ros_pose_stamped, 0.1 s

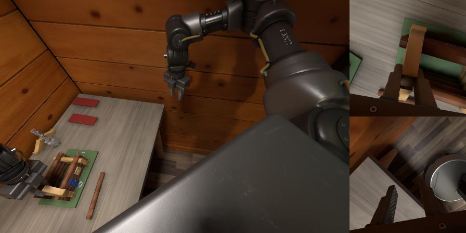R 508 -298 1005, 0 0 -100, -94 -34 0, 36. L 439 333 918, -16 12 -98, 79 -59 -19, 20. Base. Camera 111 -38 1503, 49 -31 -82, -53 -85 0
right_pose: {position: {x: 0.5085, y: -0.2979, z: 1.0053}, orientation: {x: 0.817, y: -0.576, z: -0.001, w: 0.000}}
right_gripper: {position: 0.0358}
left_pose: {position: {x: 0.4387, y: 0.3333, z: 0.9176}, orientation: {x: -0.890, y: -0.446, z: 0.044, w: 0.087}}
left_gripper: {position: 0.0196}
base: {forward: 0.0000, left: 0.0000, turn_left: 0.000}

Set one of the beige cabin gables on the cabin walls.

right_pose: {position: {x: 0.5091, y: -0.2977, z: 1.0071}, orientation: {x: 0.817, y: -0.576, z: -0.001, w: 0.000}}
left_pose: {position: {x: 0.4411, y: 0.3321, z: 0.9186}, orientation: {x: -0.891, y: -0.447, z: 0.037, w: 0.075}}
left_gripper: {position: 0.0118}
base: {forward: 0.0000, left: 0.0000, turn_left: 0.001}
